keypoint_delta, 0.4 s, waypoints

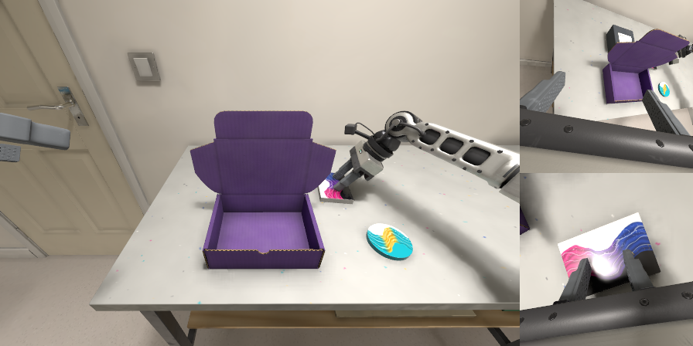R 232 358 462, -49 86 13, 26 0 97, 46. L -258 102 194, 41 60 68, 91 -30 -28, 110. Base. Head -11 36. Camera 390, 0 58 81, 100 0 0

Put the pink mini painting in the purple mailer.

R548495501500501494503501503 L501500500 B500500500 E500500
